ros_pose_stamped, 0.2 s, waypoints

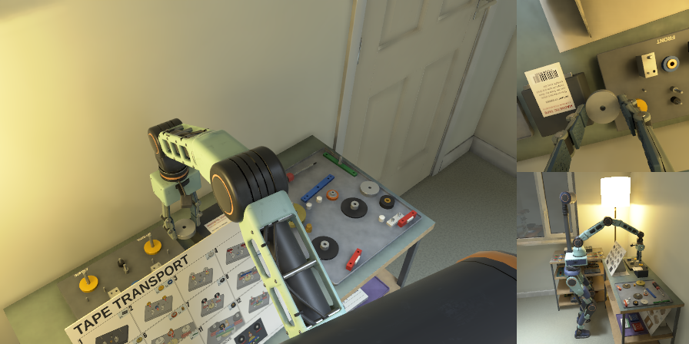R 647 -99 127, 1 -1 -100, 3 100 -1, 54. Base. Camera -63 259 1056, 55 -46 -70, -65 -76 0
pose: {position: {x: 0.6472, y: -0.0989, z: 0.1272}, orientation: {x: 0.013, y: 1.000, z: -0.004, w: 0.003}}
gripper: {position: 0.0543}
base: {forward: 0.0000, left: 0.0000, turn_left: 0.000}

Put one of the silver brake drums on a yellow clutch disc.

pose: {position: {x: 0.6602, y: -0.0464, z: 0.1272}, orientation: {x: 0.012, y: 1.000, z: -0.002, w: 0.004}}
gripper: {position: 0.0486}
